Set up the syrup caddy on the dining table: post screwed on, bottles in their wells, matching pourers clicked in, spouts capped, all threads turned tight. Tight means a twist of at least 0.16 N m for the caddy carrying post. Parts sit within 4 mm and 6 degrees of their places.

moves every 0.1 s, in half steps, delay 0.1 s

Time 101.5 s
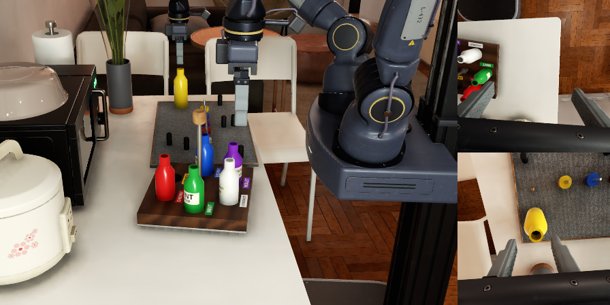C527 R463644704500600500507500400048e527559667 L506596479500600500496500400110e581522492

hold
hold
R503498496
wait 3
R504516497
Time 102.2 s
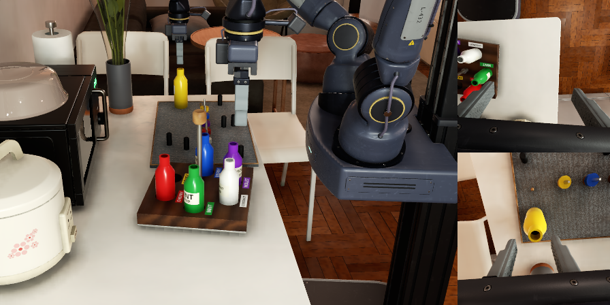C527 R463644703500600500507500400048e527559667 L505597479500600500496500400110e581522492

R505534495
R504544497
R502538498
R502530498
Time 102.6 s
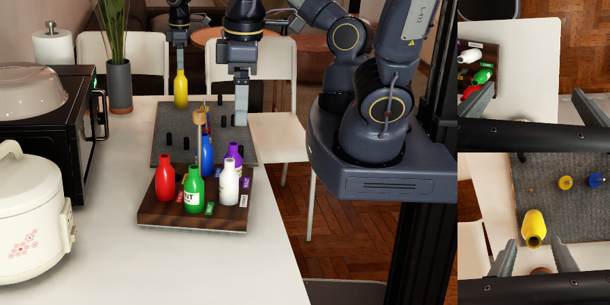C527 R463650703500600500507500400048e526560668 L505597479500600500496500400110e581522492

R502518498500500502469
R502508500
R502502500
hold
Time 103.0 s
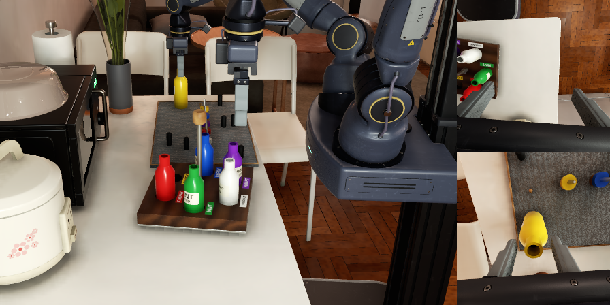C527 R463655703500600500507500400048e526562668 L505597479500600500496500400110e581522492

hold
hold
hold
hold
R500476498
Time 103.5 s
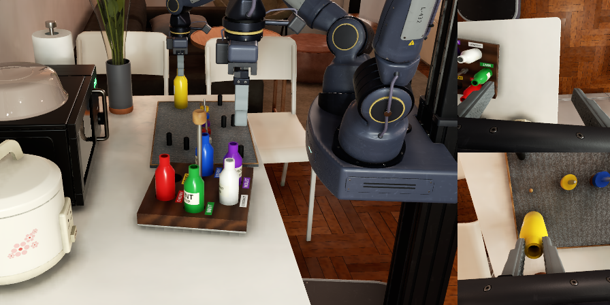C527 R463655703500600500507500400023e526562668 L505597479500600500496500400110e581522492

R501454494
R502436472500500500500
R505434444
R503438414500498500500
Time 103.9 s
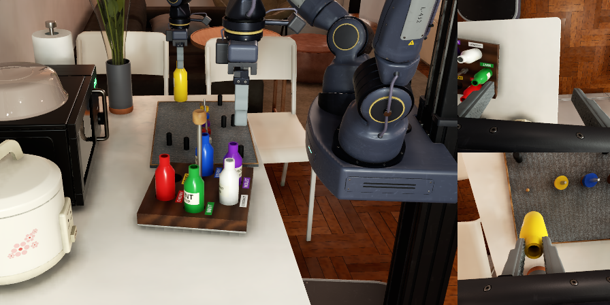C527 R463648701500600500507500400023e527558667 L505596479500600500496500400110e581522492

R506452398500496500500
R505464386500496500500
R507472388500496500500
R505480384498496500500
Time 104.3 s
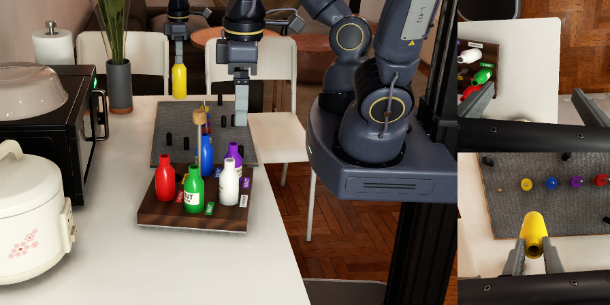C527 R464637678500600500509500400023e532546658 L506597479500600500496500400110e581522492

R505486384498496500500
R507492386500496500500
R507494384500494500500
R507494384
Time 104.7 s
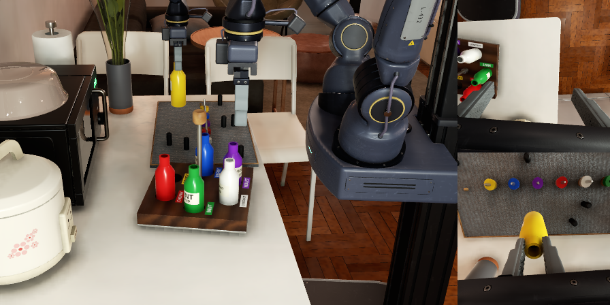C527 R465635653500600500512500401023e534539649 L505597479500600500496500400110e581522492

R506494382500496500500
R505494384500496500500
R505492384498494500500
R505490384
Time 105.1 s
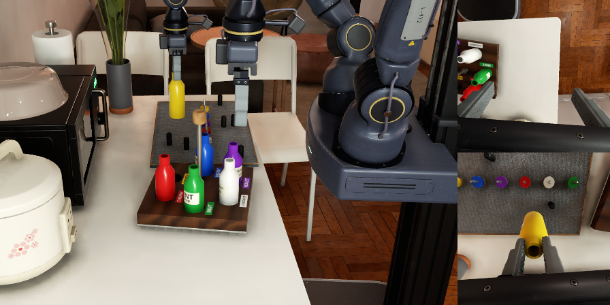C527 R466634628500600500516500401023e533536639 L505597479500600500496500400110e581522492

R505490388500496500500
R503490383500496500500
R503490387500496500500
R503494385498496500500
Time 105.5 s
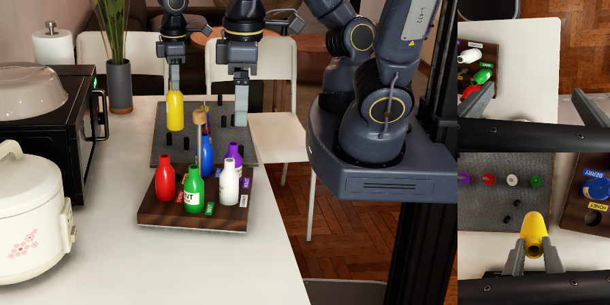C527 R466632604500600500519500402023e531536629 L505597479500600500496500400110e581522492

R503500385498496500500
R503508387500496500500
R505516388500496502500
R505532400500496502500
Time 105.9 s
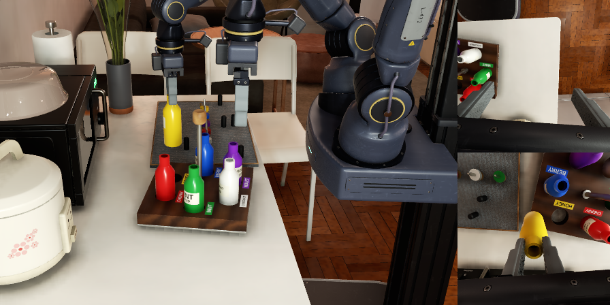C527 R466633580500600500521500402023e527538616 L505597479500600500496500400110e581522492

R504544412
R501546448
R501538478
R503524496
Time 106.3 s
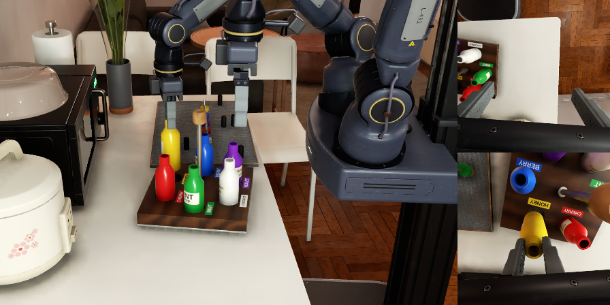C527 R467641564500600500523500403023e523545604 L505597478500600500496500400110e581522492

hold
hold
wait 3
R501496504
hold
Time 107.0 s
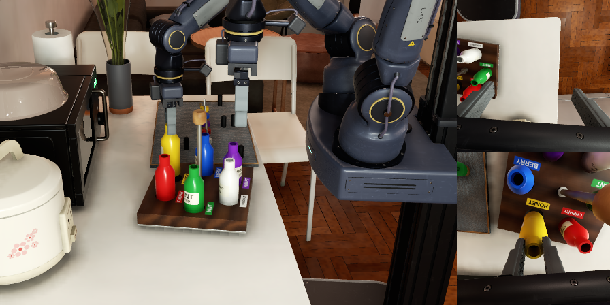C527 R467645564500600500523500403023e522546603 L505597479500600500496500400110e581522492

hold
hold
R504506499
R506514497
R506520499
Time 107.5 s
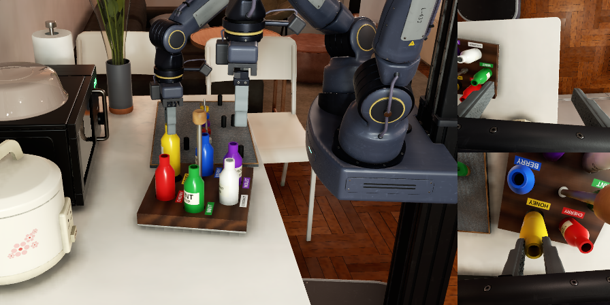C527 R467645564500600500523500403023e522547603 L505597479500600500496500400110e581522492

R504522501
R502526502
R502528502
R502524502
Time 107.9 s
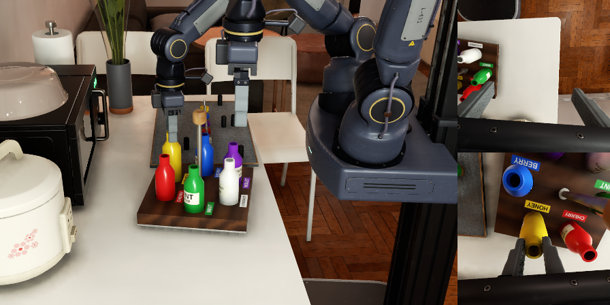C527 R467651563500600500523500403023e521549602 L505597479500600500496500400110e581522492

R502516502
R502510502
R502508502500500500513
R502502502
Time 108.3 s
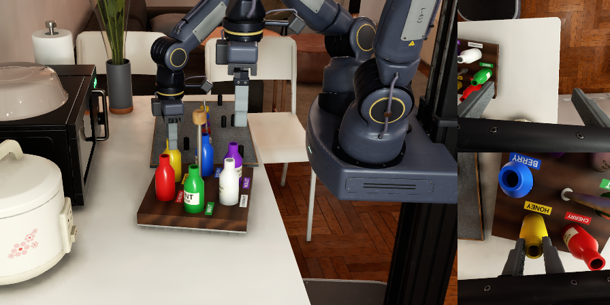C527 R467655563500600500523500403023e519551601 L505597479500600500496500400110e581522492

R502500502
hold
hold
hold
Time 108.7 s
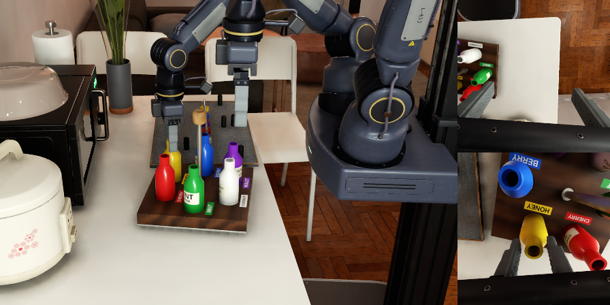C527 R467655563500600500523500403036e519551601 L505597479500600500496500400110e581522492

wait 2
R502480502
R503462504
R506448513500498500500
R512446528500494500510
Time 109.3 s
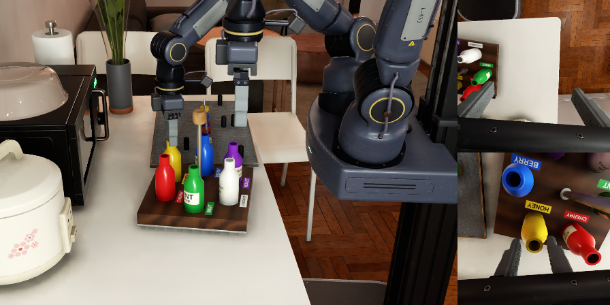C527 R467650564500600500523500403036e520549602 L505597478500600500496500400110e581522492

R523458554500488500500
R534478579500484500500
R538500592500482500500
R540518592500480500500
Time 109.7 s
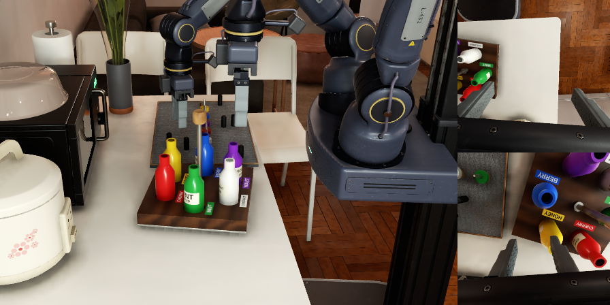C527 R472644576499600500532500405046e525541611 L505597479500600500496500400110e581522492

R543534588500480500500
R543542584500482500500
R543550582500482500500
R542554578500480498500
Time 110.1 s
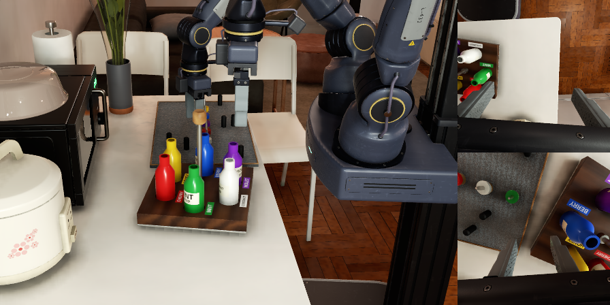C527 R481651594499600500545500411046e529537622 L505597479500600500496500400110e581522492

R533556567500482500500
R527558554500486500500
R518550535
R510538517
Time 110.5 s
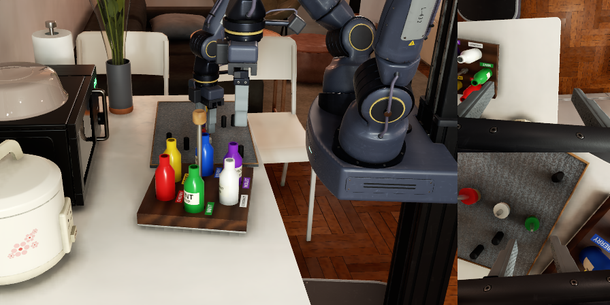C527 R487663607500600500555500416046e527540630 L505597479500600500496500400110e581522492

R505518505
hold
hold
hold
hold
